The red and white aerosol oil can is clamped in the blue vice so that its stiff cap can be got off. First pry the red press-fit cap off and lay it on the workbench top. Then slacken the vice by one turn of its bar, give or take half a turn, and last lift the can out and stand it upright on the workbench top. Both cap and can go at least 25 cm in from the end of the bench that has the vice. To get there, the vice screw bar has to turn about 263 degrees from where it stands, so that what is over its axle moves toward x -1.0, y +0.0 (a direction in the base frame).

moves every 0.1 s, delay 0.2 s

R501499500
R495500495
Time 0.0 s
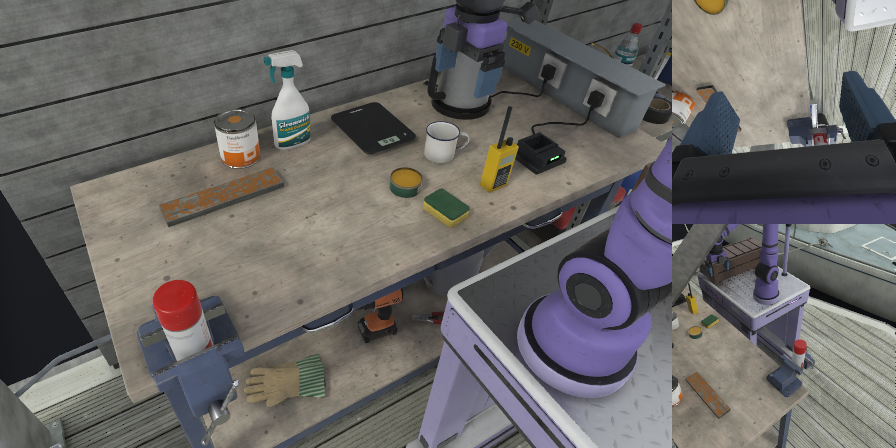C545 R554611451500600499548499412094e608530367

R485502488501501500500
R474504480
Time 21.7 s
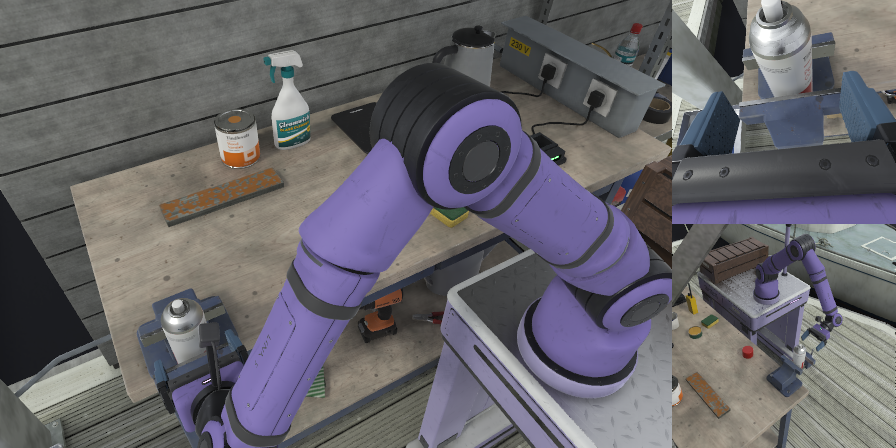C545 R448666349454534582587500549094e523566346

R493503515e493504509
R489505522
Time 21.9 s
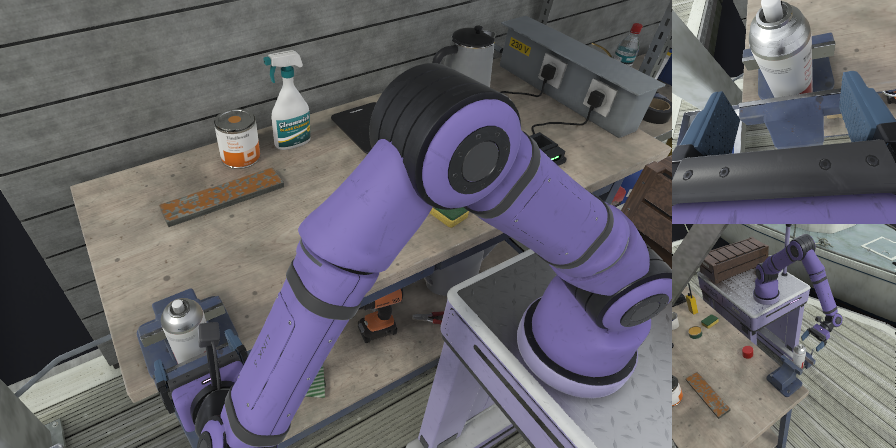C545 R448666350454534582587500549094e523566347

R487506525
R486506527
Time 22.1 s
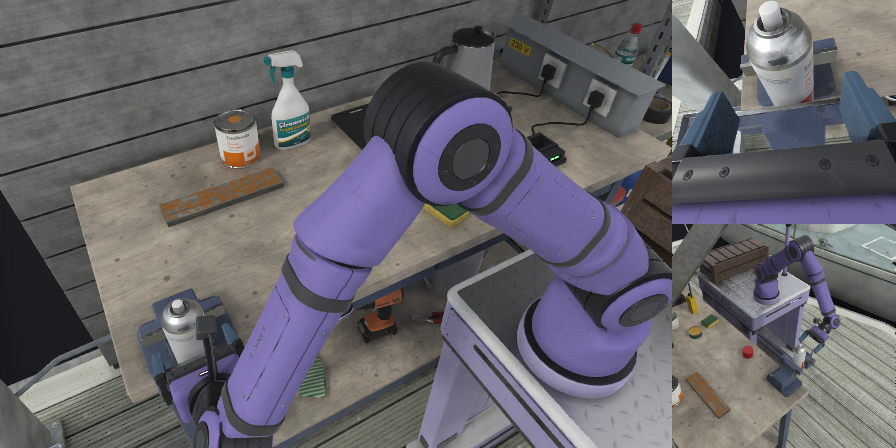C545 R445667355454534582587500549094e521567350

R487507527
R490505522
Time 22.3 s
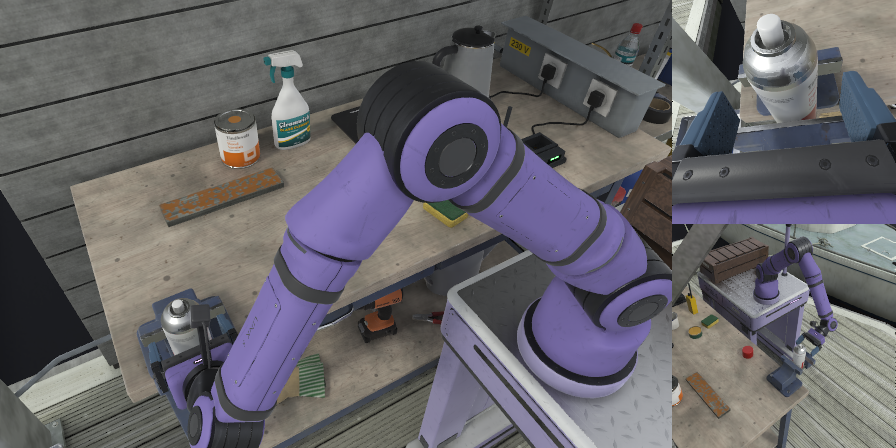C545 R442669360454534582587500549094e520568352

R493503516
R497500508
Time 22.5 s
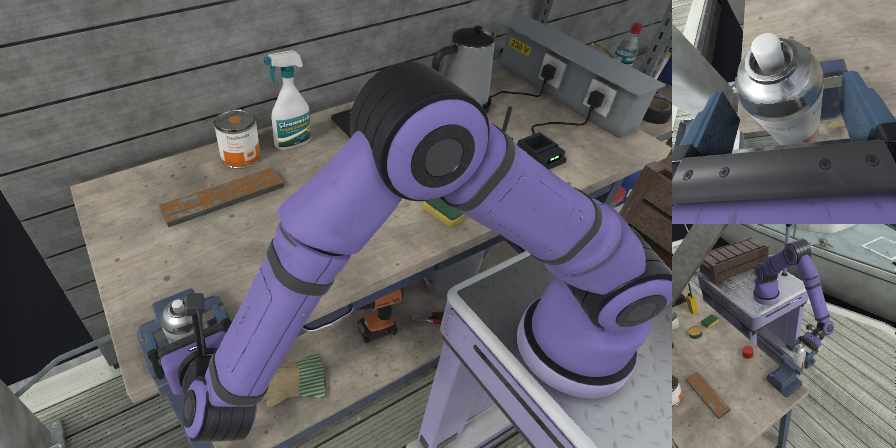C545 R439671365454534582587500549094e518569354

R500499502
hold
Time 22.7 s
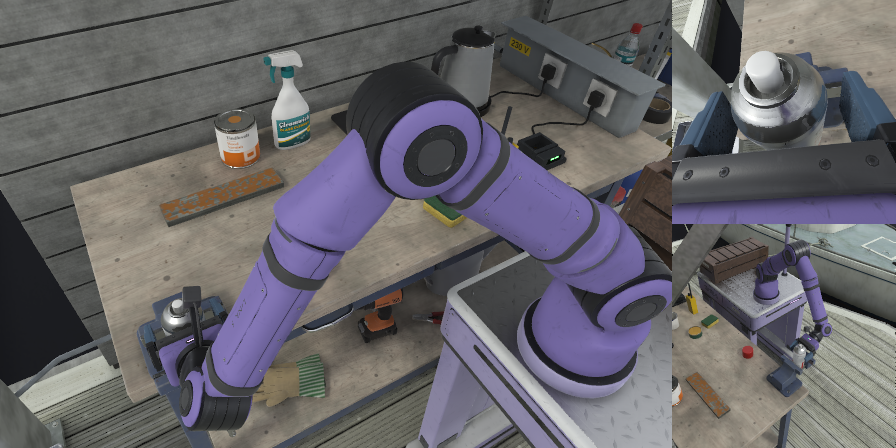C545 R438671367454534582587500549094e518570354

R501499499500500500460
R501499500500500500460
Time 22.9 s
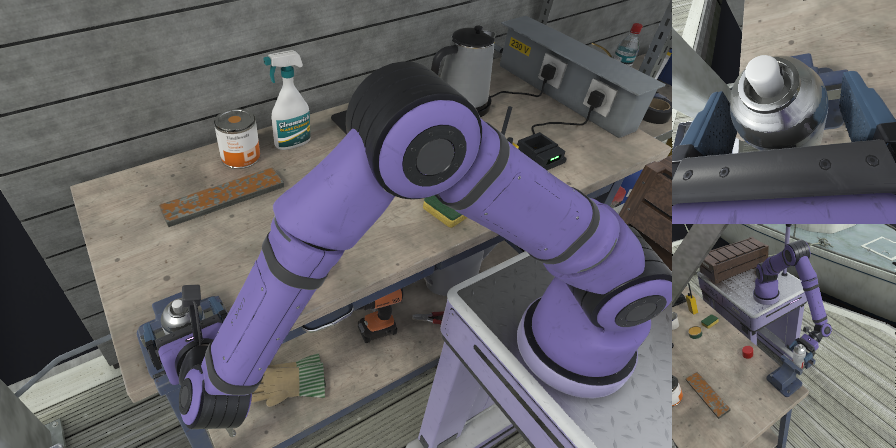C545 R438671367454534582587500549094e518570354

R501499500500500500460
R501499500500500500460
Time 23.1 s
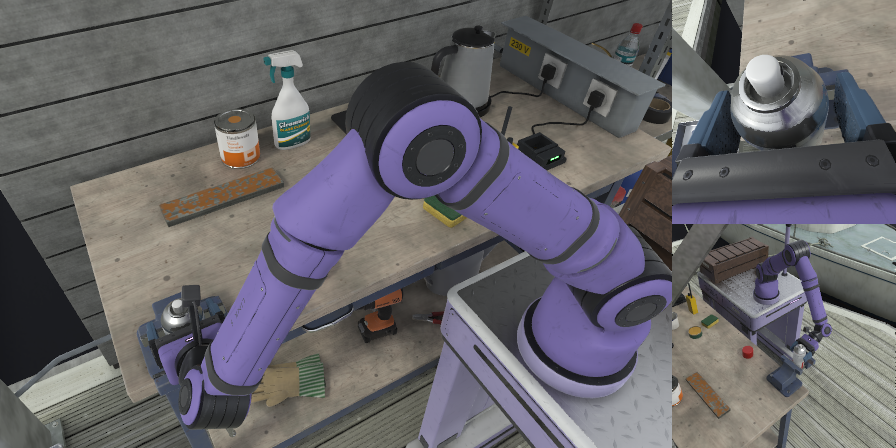C545 R438671367454534582587500549066e518570354

R501499500500500500490
R501499500500500500490
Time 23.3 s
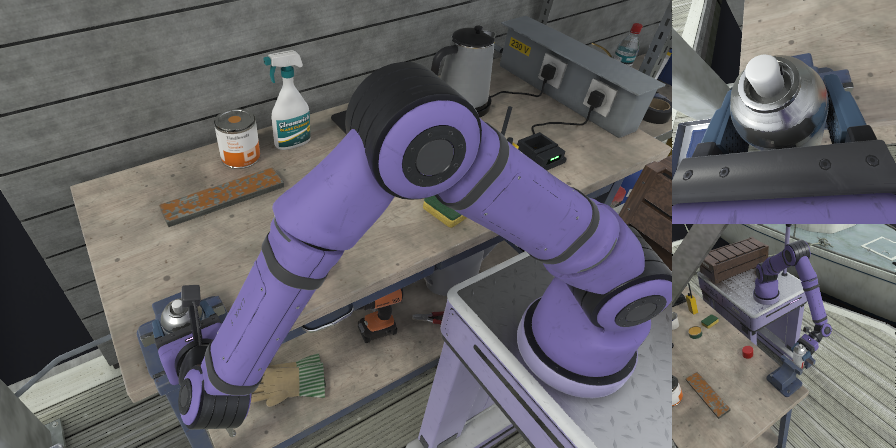C545 R438671367454534582587500549066e518570354

R501499500500500500490
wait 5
R501487500
R502475500e511487506
R502463500e517481507
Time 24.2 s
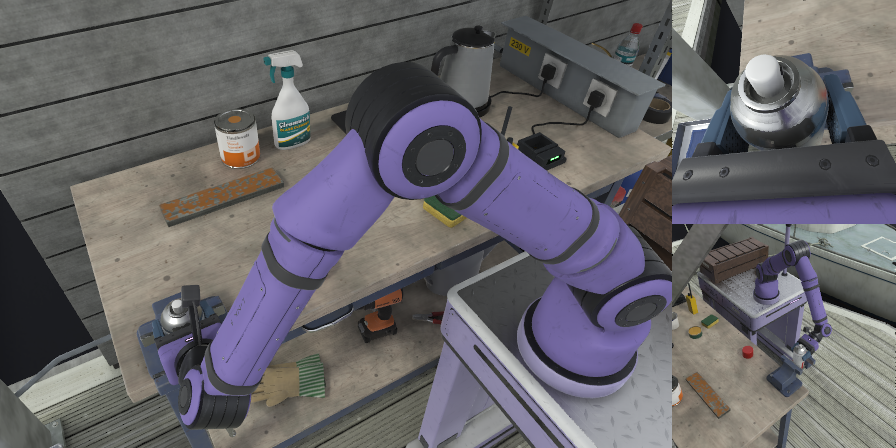C545 R438670367454534582587500549066e518569354

R502458500e520480506
R502462500
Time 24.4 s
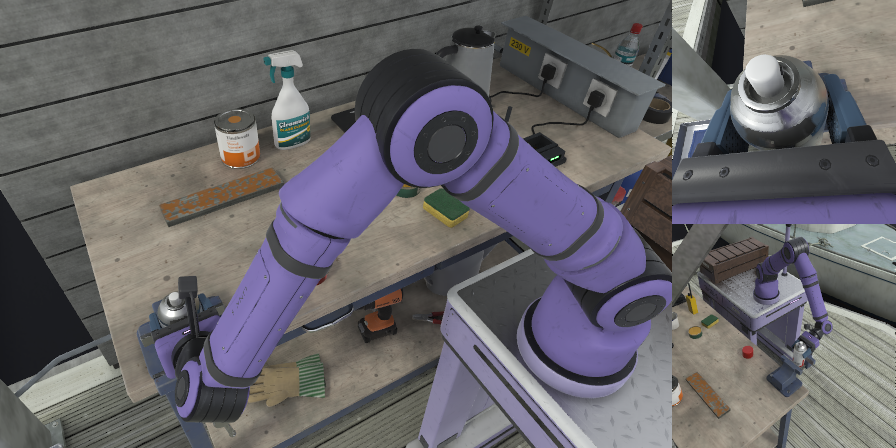C545 R438662367454535582587500549066e522565356

R501472500
R501484500
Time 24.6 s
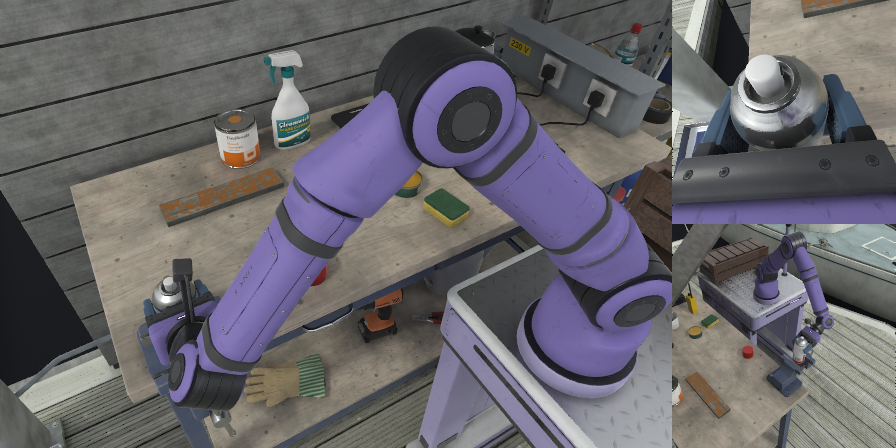C545 R438654367454535582587500549066e526560357

hold
hold
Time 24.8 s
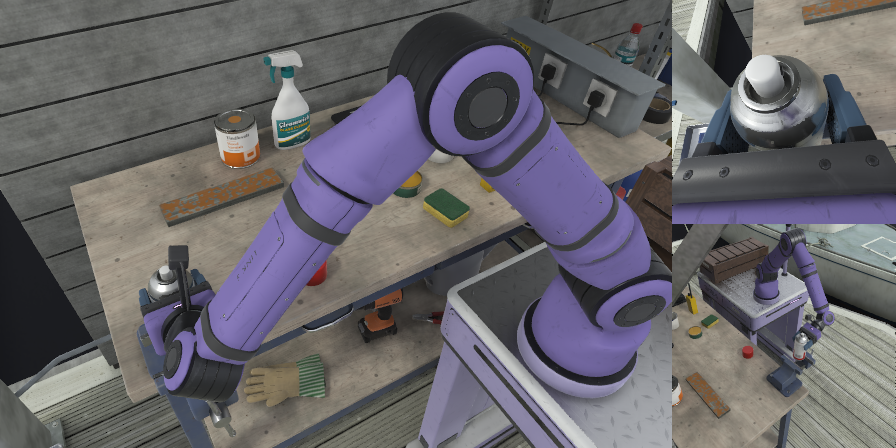C545 R438651367454535582587500549066e528559358

hold
R507498508
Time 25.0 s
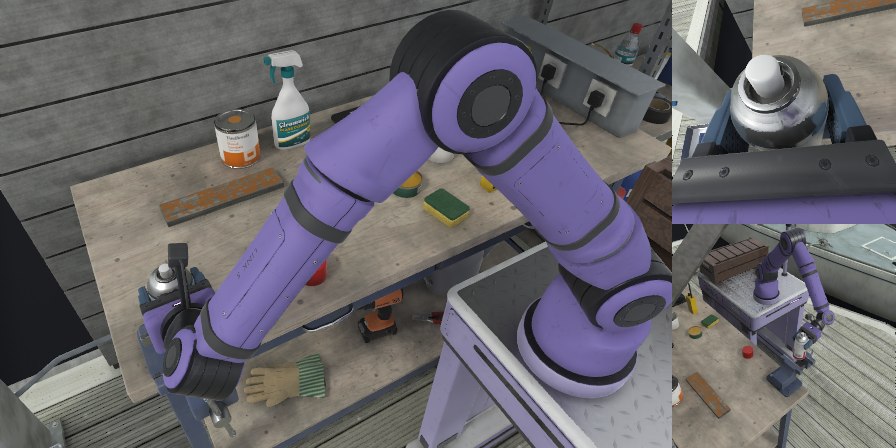C545 R438651367454535582587500549066e528559358

R513499519
R518499531
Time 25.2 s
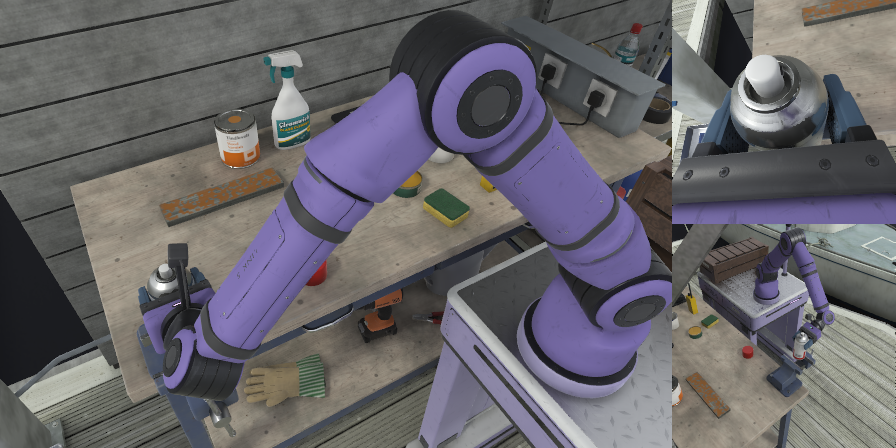C545 R439651369454534582587500549066e529558358

R523500539
R526500543
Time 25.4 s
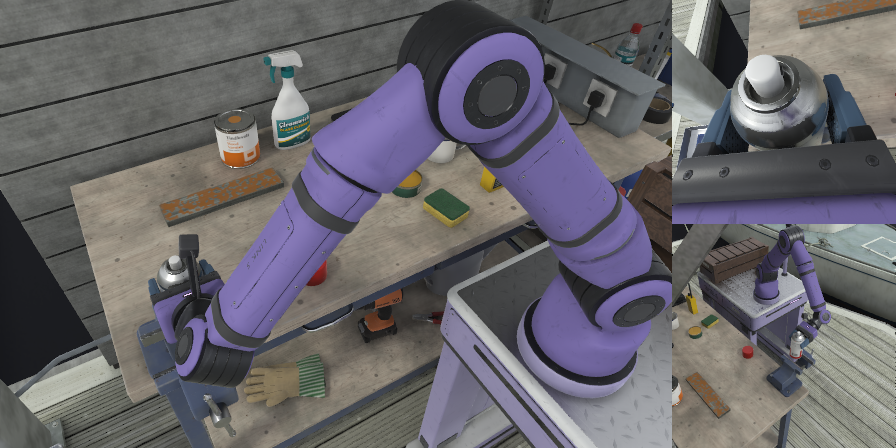C545 R442651375454534582587500549066e531556361

R527500544
R526503543501500500500e511491518
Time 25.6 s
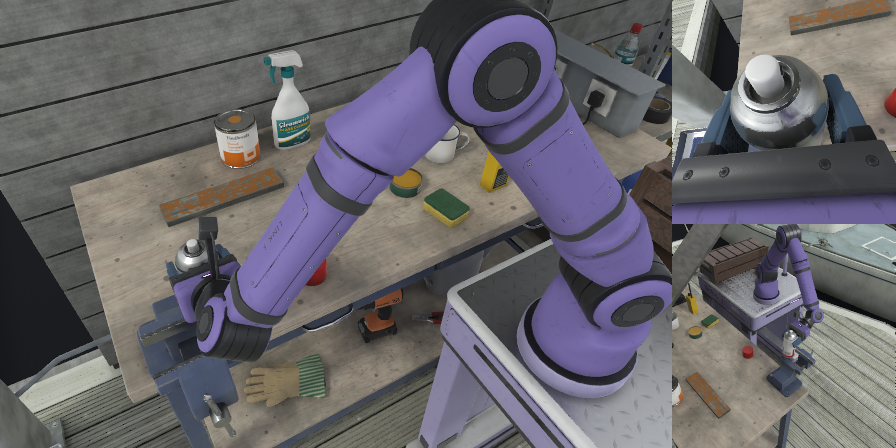C545 R448651385454535582587500549066e535553364

R525507541e507495518
R524516539
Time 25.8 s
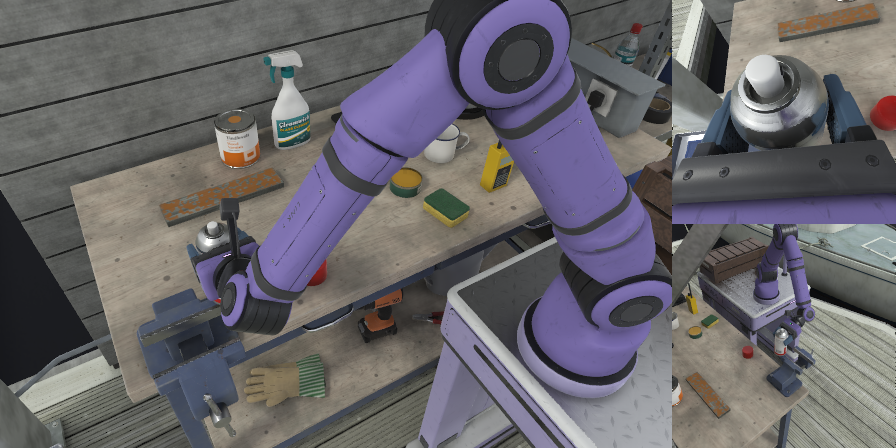C545 R453652394454534582587500549066e537551368

R522525534
R516535525
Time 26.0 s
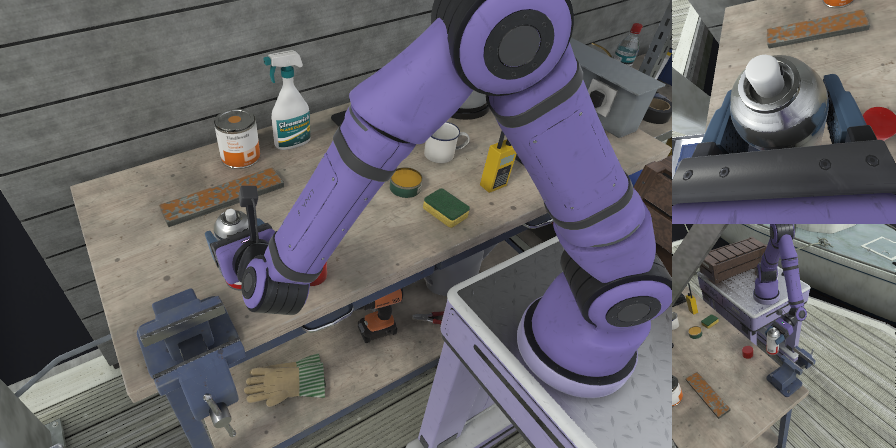C545 R458655403454534582587500549066e538550371

R512541517
R508542510
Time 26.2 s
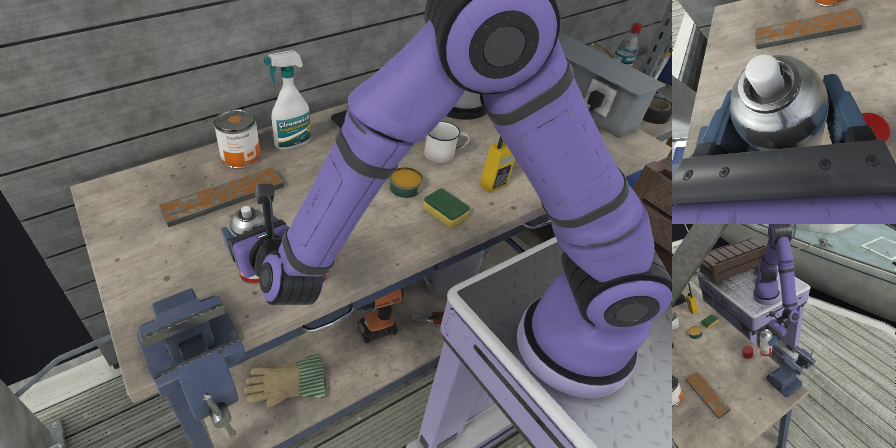C545 R462663409454534582587500549066e533553373

R506540507e470527507
R504534504
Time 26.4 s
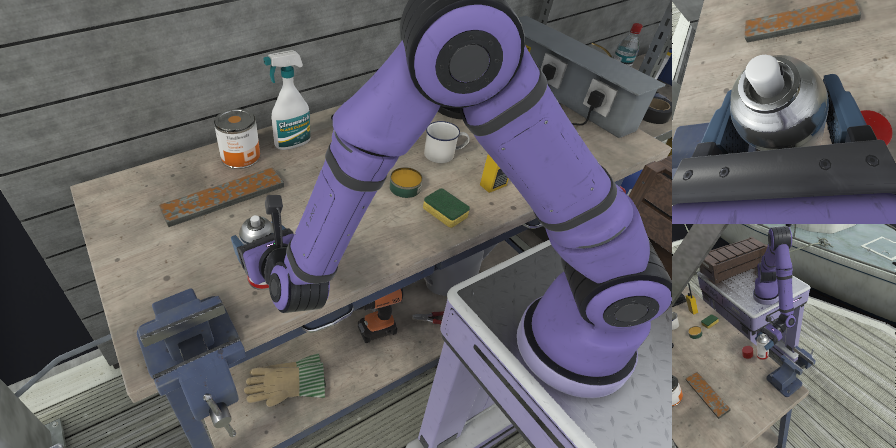C545 R463673412454534582587500549066e527559374

R502526501
R501518499
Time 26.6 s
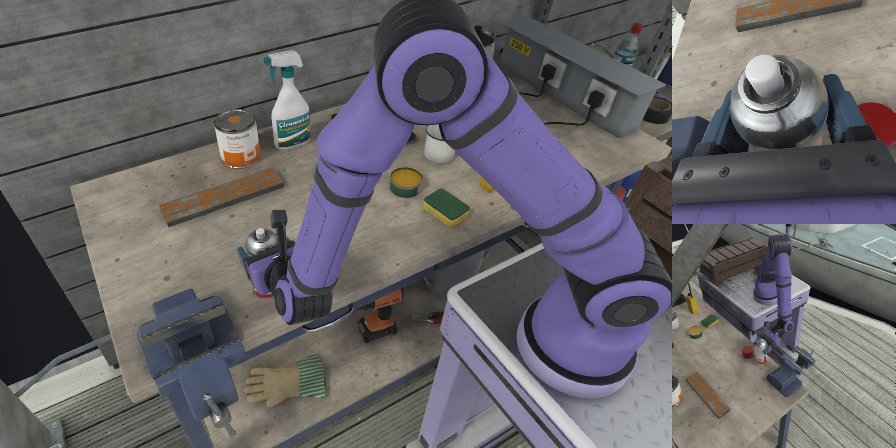C545 R464681413454534582587500549066e521565376

R501510499
R502503500
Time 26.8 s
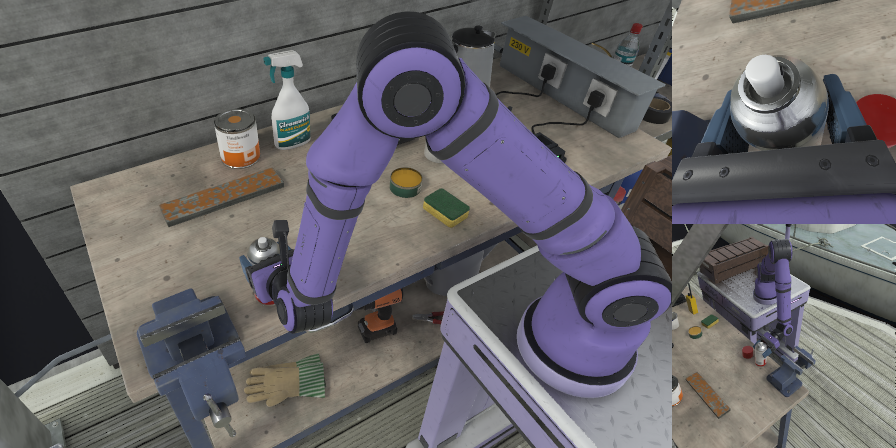C545 R464686413454534582587500549066e517568376

hold
hold
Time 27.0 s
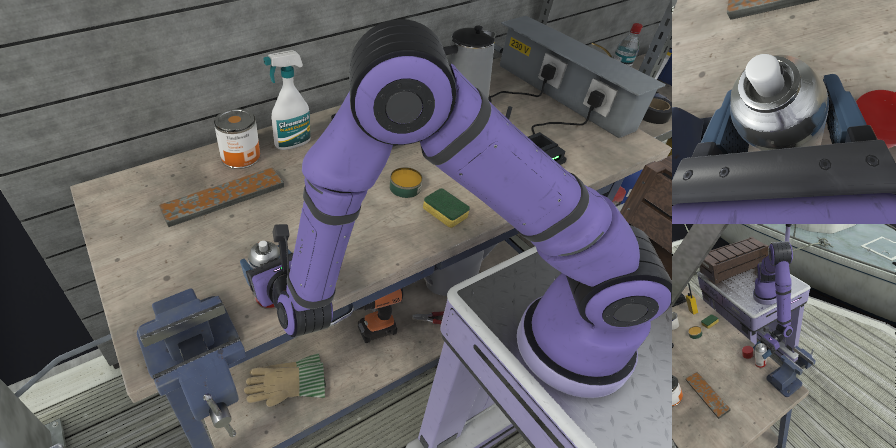C545 R464686413454534582587500549066e517569376

R501498500500500500500
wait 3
R501499499500500500528
hold
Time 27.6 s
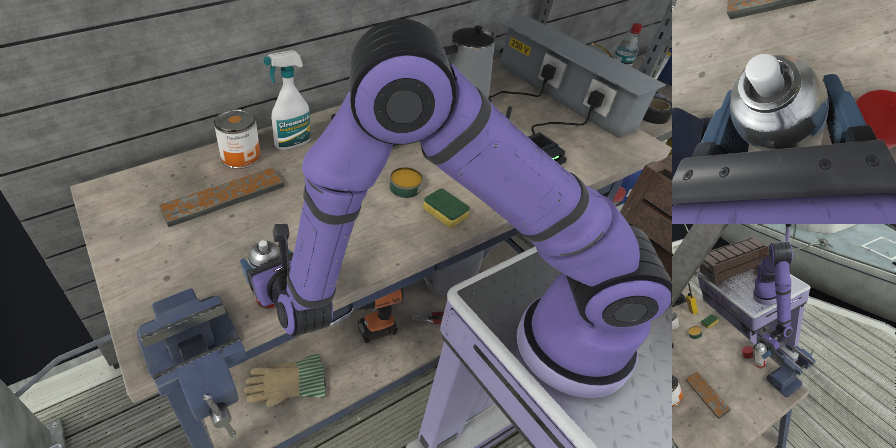C545 R464686413454534582587500549066e517569376

hold
hold
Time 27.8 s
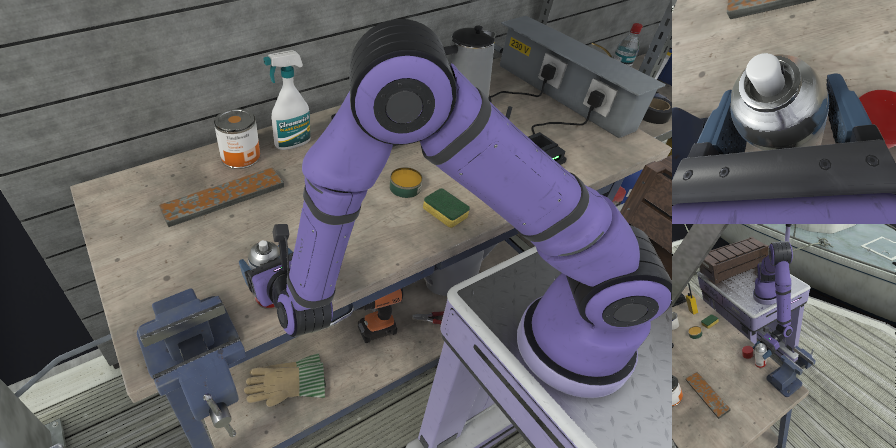C545 R464686413454534582587500549093e517569376

R502498500
R505496494
R509493485
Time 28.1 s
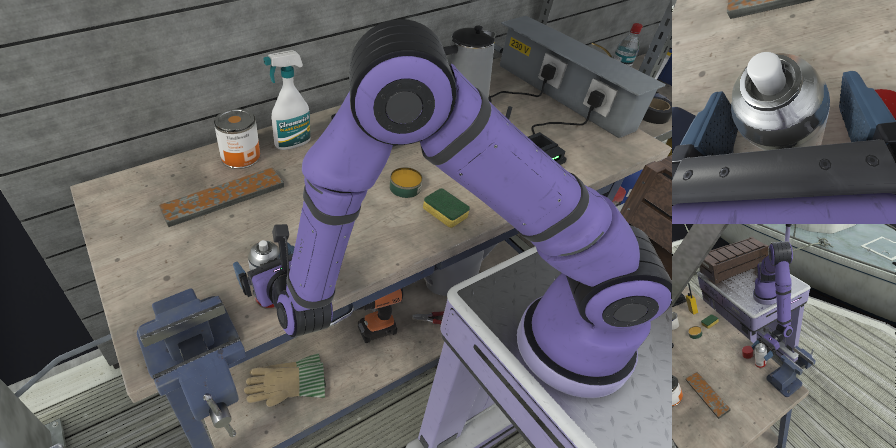C545 R464686413454534582587500549094e517569376

R514489476
R518485470
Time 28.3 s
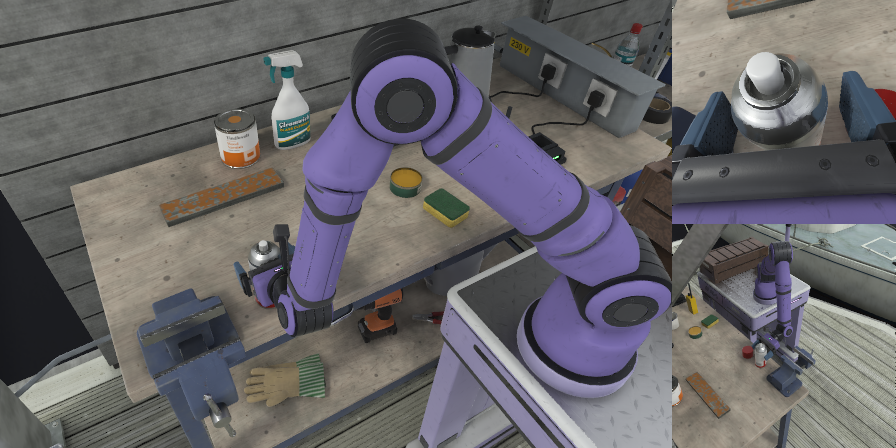C545 R465686411454534582587500549094e518567374

R519482467
R519482468
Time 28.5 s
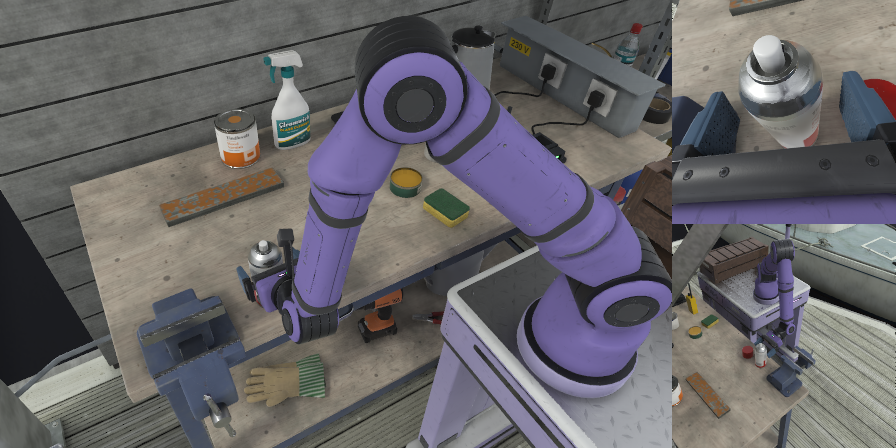C545 R468683405454534582587500549094e521564370

R517485473
R512490480
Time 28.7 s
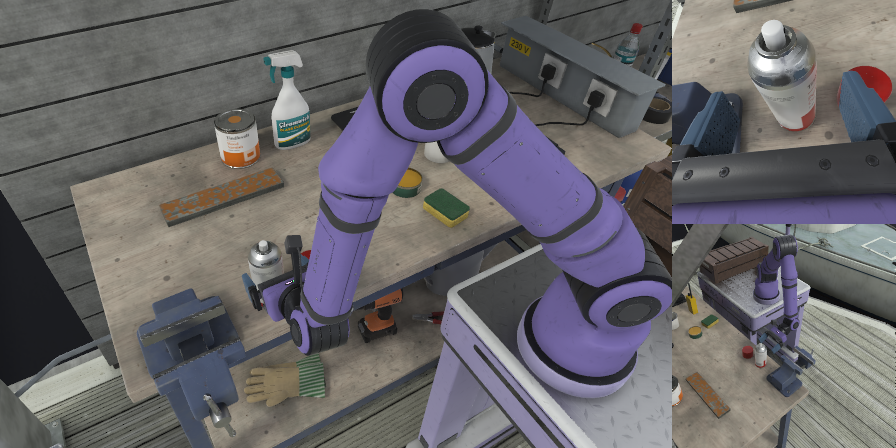C545 R472679398454534582587500549094e525561366

R507494489e505496498
hold
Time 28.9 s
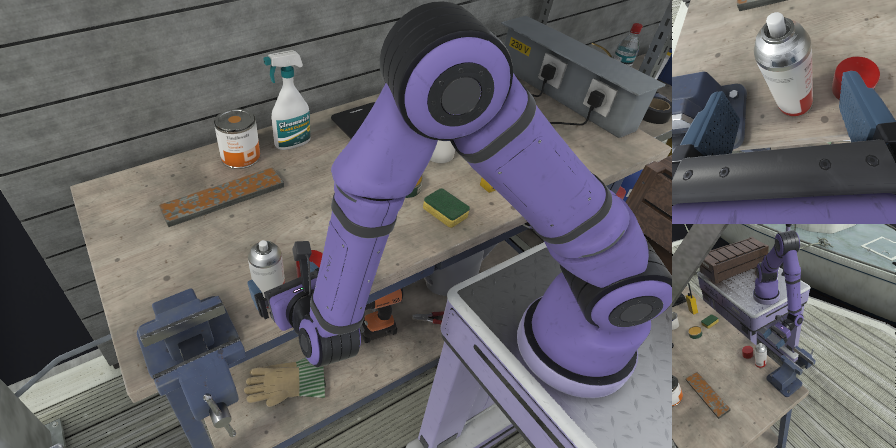C545 R476676393454534582587500549094e527559364

hold
hold
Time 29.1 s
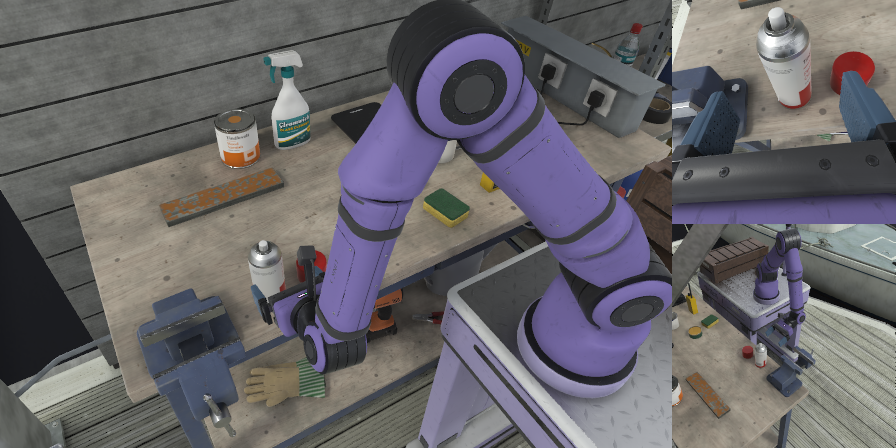C545 R476676391454534582587500549094e527559365

hold
hold
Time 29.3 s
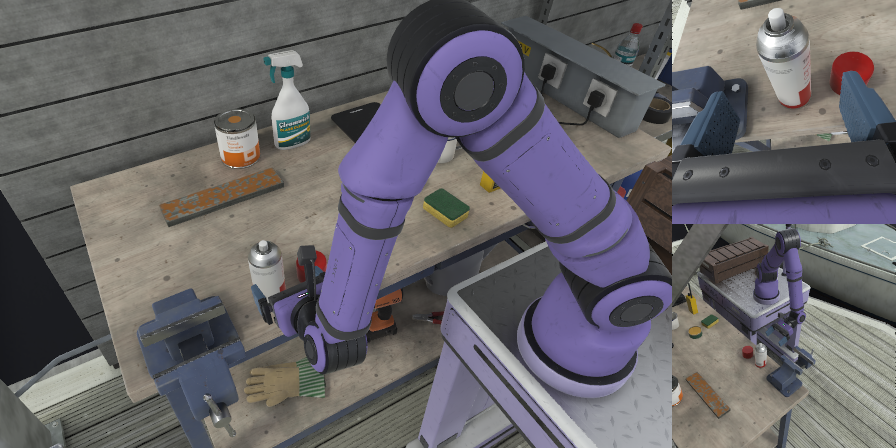C545 R476676391454534582587500549094e527559364

R501499500
hold
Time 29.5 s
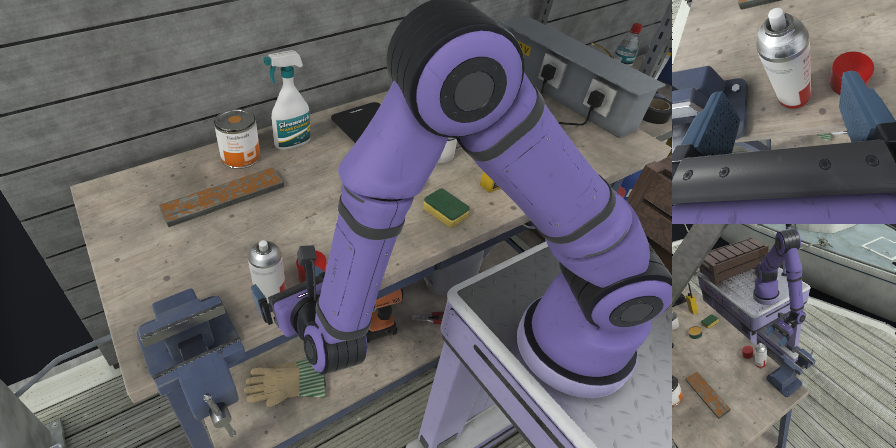C545 R476676391454534582587500549094e527559364

hold
hold
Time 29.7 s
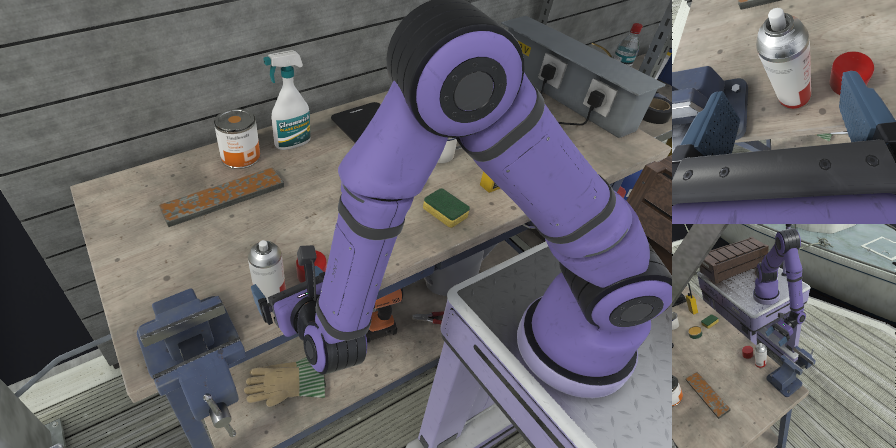C545 R476676391454534582587500549094e527559364

hold
hold
